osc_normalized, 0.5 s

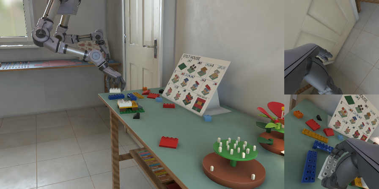R 324 -423 72, 0 1 -100, 99 -11 0, 57, tips 15 11 124, 24 83 125, 5 83 125, -12 41 57, -27 39 53. L 218 358 151, -47 26 -85, -88 -2 48, 96, tips 15 12 123, 26 -105 124, 5 -106 125, -16 -106 122, -39 -101 104. Base. Camera 297 -1880 428, 12 96 -26, 99 -13 0

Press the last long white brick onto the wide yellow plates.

[0.171, -0.639, 0.095, 0.016, -0.011, 0.246, 0.11, 0.000, 0.000, 0.000, 0.000, 0.000, 0.000, 0.000, 0.000, 0.000, 0.000, 0.000, 0.000, -0.001, 0.006, -0.010, 0.000, 0.000, 0.000, 0.000, 0.000, 0.000, -1.00, 0.000, 0.000, 0.000, 0.000, 0.000, 0.000, 0.000, 0.000, 0.000, 0.000, 0.000, 0.000, 0.000, 0.000, 0.000, 0.000, 0.000, 0.000]
